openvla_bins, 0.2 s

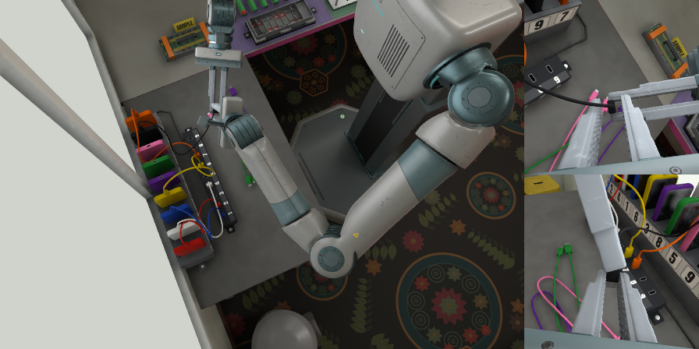R -133 -197 1195, -8 95 29, -99 -10 4, 16. L -132 -179 1166, -36 -32 88, 10 -95 -31, 25. Base. Camera 1226, 0 -29 -96

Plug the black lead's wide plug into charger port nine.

128 128 128 128 128 128 0 128 128 128 128 128 128 0 128 128 128
